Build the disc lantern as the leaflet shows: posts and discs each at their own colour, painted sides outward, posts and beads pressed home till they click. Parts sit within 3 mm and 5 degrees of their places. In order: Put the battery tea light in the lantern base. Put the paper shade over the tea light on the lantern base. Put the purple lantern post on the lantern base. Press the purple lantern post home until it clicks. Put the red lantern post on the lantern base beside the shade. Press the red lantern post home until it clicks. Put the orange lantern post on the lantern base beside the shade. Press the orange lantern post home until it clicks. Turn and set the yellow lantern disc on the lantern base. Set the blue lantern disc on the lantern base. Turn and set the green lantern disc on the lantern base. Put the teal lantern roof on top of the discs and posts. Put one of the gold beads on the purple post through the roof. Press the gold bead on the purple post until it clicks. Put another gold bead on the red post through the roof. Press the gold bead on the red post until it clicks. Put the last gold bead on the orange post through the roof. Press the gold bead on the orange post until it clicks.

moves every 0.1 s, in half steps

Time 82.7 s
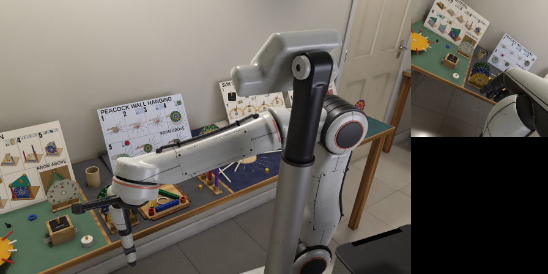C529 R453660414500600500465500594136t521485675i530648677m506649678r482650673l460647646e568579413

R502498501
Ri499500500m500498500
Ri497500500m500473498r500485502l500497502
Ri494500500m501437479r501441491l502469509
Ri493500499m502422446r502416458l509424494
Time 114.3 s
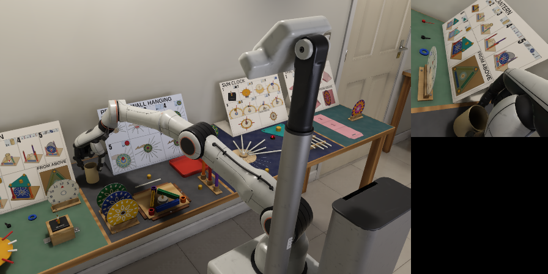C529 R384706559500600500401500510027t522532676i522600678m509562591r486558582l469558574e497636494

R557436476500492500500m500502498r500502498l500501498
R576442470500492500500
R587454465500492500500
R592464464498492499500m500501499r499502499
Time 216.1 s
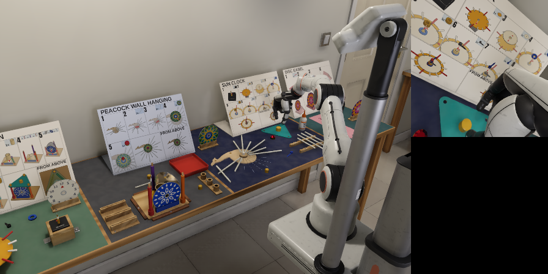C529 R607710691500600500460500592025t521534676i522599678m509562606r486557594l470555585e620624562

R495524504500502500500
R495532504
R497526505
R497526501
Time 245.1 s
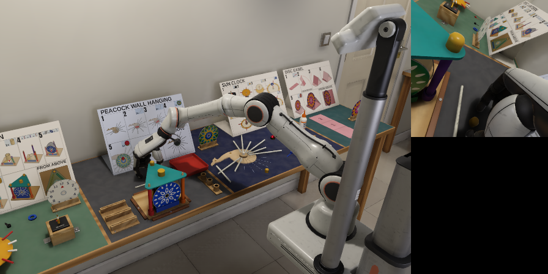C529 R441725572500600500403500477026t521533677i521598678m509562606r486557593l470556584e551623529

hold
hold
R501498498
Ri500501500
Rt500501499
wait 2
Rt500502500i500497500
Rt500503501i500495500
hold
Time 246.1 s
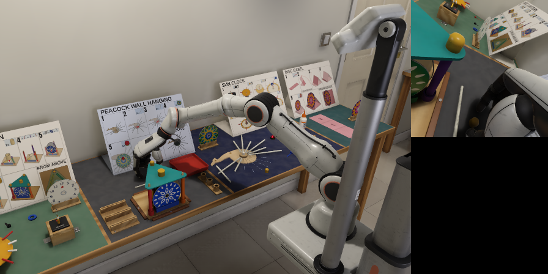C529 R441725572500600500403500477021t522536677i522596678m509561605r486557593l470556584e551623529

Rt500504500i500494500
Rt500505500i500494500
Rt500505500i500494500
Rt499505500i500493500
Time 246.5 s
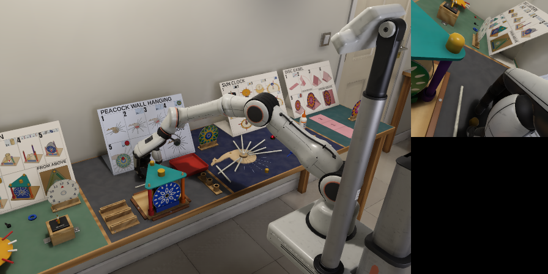C529 R441725572500600500403500477013t522541677i522590679m509561605r486557593l470556584e551623529

Rt499505500i500493500
Rt500505500i501493500
Rt500505500i501493500
Rt500505500i501493500
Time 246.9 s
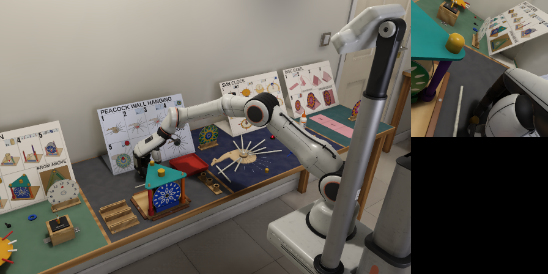C529 R441725572500600500403500477005t521547677i522583679m509561605r486557593l470556584e551623529

Rt500502500
Rt501504499i501494498m500500499
Rt501508497i502490496m500500496r500501496l500501497
Rt501512496i502488495m500499495r500500496l501501496
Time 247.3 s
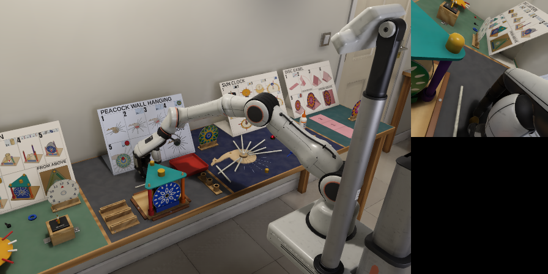C529 R441725572500600500403500477003t521547677i523581679m509562603r486558591l469556583e551623529

R503498499m500500495r500500496
Rt501512497m500500495r500500496l501501497
Rm500500495r500500496l501501497
Rm500500496r500501496l501501497
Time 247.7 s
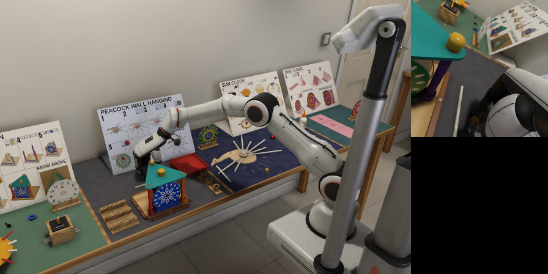C529 R441725572500600500403500477003t522547677i523581678m509561597r486557586l470557578e551623529

R503494499t501511497m500500496r500501496l500501497
R503470499502498501500t501510497i501490497m500500496r499501496l500501497
R503442499t501509498i501491498m500500496r499501496l500501497
R503414499500494500500t501508498i501492498m500501496l500501497
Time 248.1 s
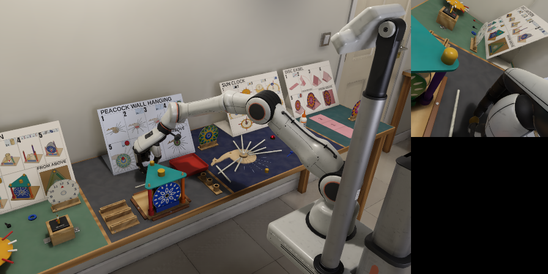C529 R441717572499600500403499476003t522547677i522581679m509562592r486558582l469559574e553621528

R503400499498492499500i501492498r500502498
R505392496498492499500t500507498m500502499
R505392489500490500500i501493498m500501501l500499501
R507398471500490500500r499500501
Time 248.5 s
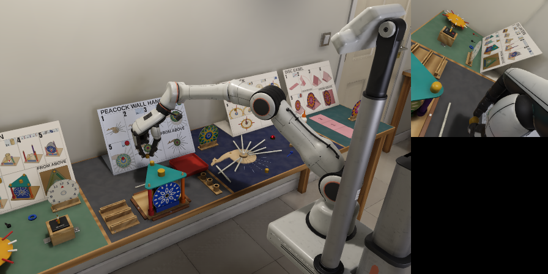C529 R441694570498600501405499469004t521547677i522581679m509564591r486560581l469559573e556616527

R511406452498490499500
R516422431498490499500m500499501r500500501l501500501
R517436417498490499500r500500501
R518450406499490497500m500499502
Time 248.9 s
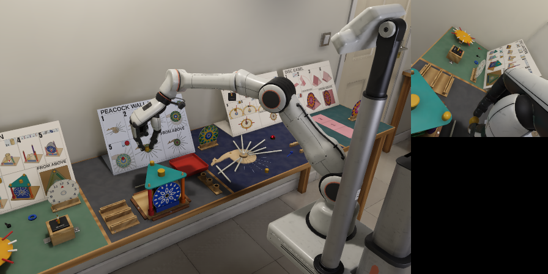C529 R444678555498600500407499462004t521547677i522581679m509563592r486560582l469558575e561605519

R519460401499490497500m500500501
R520464400498490499500
R520464400498490499500
R521466398498490499500
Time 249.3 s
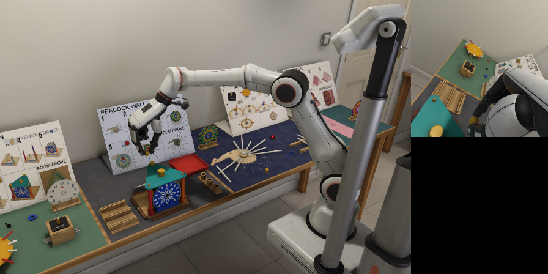C529 R448671533499600500410499456004t521547677i522581679m509563593r486560582l469559575e568596508

R519470397498490499500
R519484397498490499500
R517506403498488499500
R513546439498488499500
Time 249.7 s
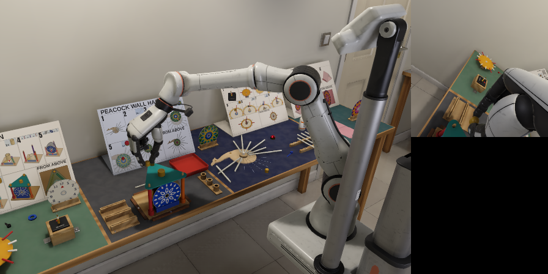C529 R451670512499600501414499449004t521547677i522581679m509563593r486560582l469559575e574590500

R505576475498490499500
R503578495497494501500
R503556499497496501500
R504526501
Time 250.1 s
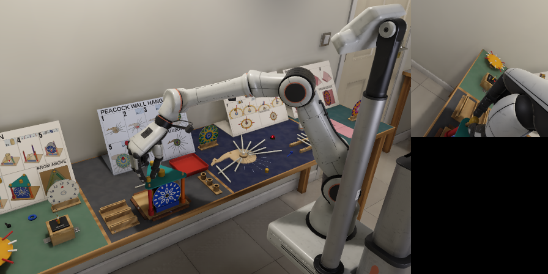C529 R451685510500600499417499445004t521547677i522581679m509563593r486560582l469559575e571591500

hold
hold
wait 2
R504500498
R505502496
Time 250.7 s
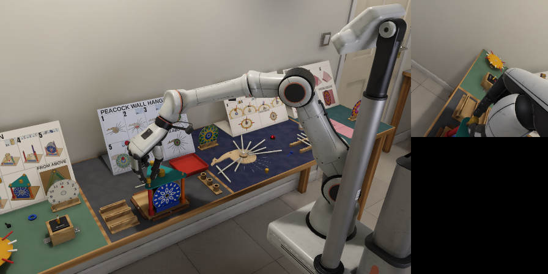C529 R451685510499600499417499445004t521547677i522581679m509563593r486560582l469559575e571592500

hold
hold
R503498499
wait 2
R503502499
R503508499
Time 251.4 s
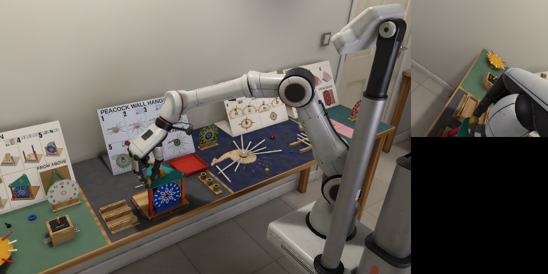C529 R452686510499600499417499445004t521547677i522581679m509563593r486560582l469559575e571592500

R503510499
R503508499
R502508501
R502508501
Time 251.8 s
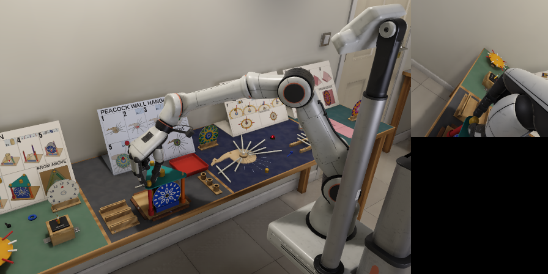C529 R452688510499600499417499445004t521547677i522581679m509563593r486560582l469559575e570592500

R503504499t501506499m500500501r500500501l501499501
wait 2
Rt501505499i501495499
Rt500502500i500498500
Rt500499500i500501500l500500499
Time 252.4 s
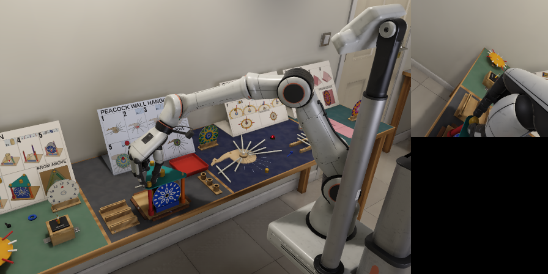C529 R452689510499600499417499445005t521546677i522581679m509563594r486559583l470558576e570592501

Rt500499500i500501500
Rt500498499i500502499
Rt500498500i499503500
Rt500495499i499508499m500500501r500499501l500500502
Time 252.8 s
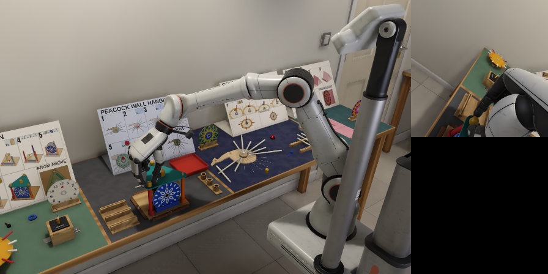C529 R452689510499600499417499445008t521544677i522584679m509563594r486559583l469558575e570592501

Rt500496500m500500503r500499503l501498504
Rt500499500i499505500r500501505l501497504
Rt500503500i500501500m499500503r500500505l501497504
R503496499m499500503r500501504l501499503
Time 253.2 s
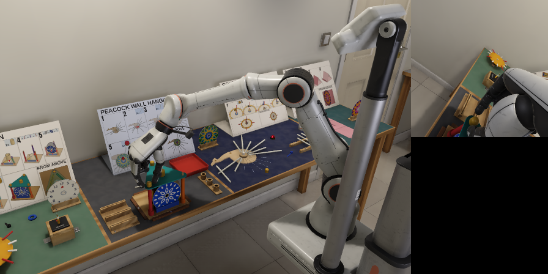C529 R452689510499600499417499445012t521543677i522590678m509563597r486559589l470554580e570592501

R502486501r500500503
R500478500m500500503r500500503l501500502
R500484500m500500503l500500502
Rm500500503r500499502
